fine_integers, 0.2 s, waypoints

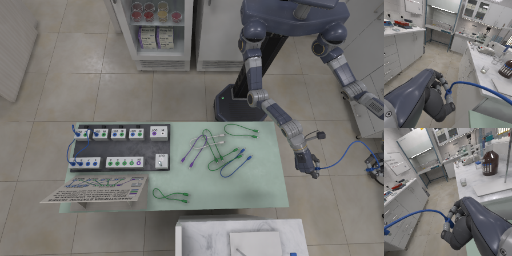R 757 42 1081, 22 81 -55, 97 -26 0, 2, tips 19 34 106, 18 57 108, 7 45 62, -10 44 56, -22 42 51. L 761 278 1080, 39 -67 -63, -87 -50 -2, 3, tips 19 -33 107, 20 -57 108, 7 -45 63, -10 -43 56, -22 -42 50. Base. Camera 898 -562 1963, -36 4 -93, 1 100 4
75723,4242,108064,-18643,-14249,-10087,246,1888,3355,10637,1843,5683,10800,657,4520,6222,-980,4354,5579,-2226,4208,5074,76074,27776,107994,21690,-12678,10426,323,1887,-3296,10679,1971,-5724,10812,656,-4513,6260,-997,-4325,5561,-2185,-4168,5043,0,0,0

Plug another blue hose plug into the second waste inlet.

75667,4349,108066,-18643,-14246,-10085,0,1993,4084,10314,2010,4801,10312,655,4517,6179,-992,4296,5615,-2165,4129,5127,76019,27889,107993,21693,-12683,10420,0,2016,-3919,10459,2060,-4848,10254,659,-4499,6298,-1010,-4350,5552,-2116,-4185,5112,442,-1353,-238
